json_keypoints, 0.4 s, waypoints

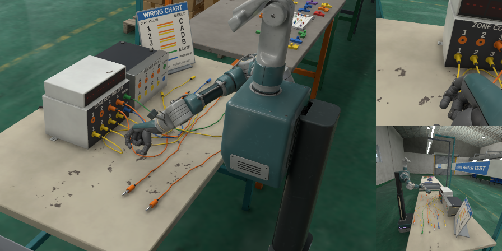R 500 -126 941, 14 44 -89, 95 -32 0, 14, tips 17 27 106, 17 67 108, 7 44 74, -10 41 66, -22 39 60. Base. Camera -223 1110 1948, 33 -78 -53, -90 -43 7
{"arm": {"points": [483.0, -179.5, 1046.8, 484.2, -121.1, 940.6, 516.1, -131.7, 940.5], "thumb": [17.1, 27.0, 106.4], "index": [17.3, 67.3, 107.9], "middle": [6.5, 43.9, 74.1], "ring": [-10.0, 40.5, 66.2], "little": [-21.7, 38.9, 59.7]}, "base": [0.0, 0.0, 0.000]}

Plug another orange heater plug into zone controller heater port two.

{"arm": {"points": [461.4, -128.3, 987.7, 444.4, -71.2, 882.2, 477.6, -71.6, 881.9], "thumb": [16.4, 27.5, 105.9], "index": [17.7, 67.3, 107.6], "middle": [6.5, 44.0, 74.2], "ring": [-10.0, 40.5, 65.7], "little": [-21.3, 39.0, 59.5]}}
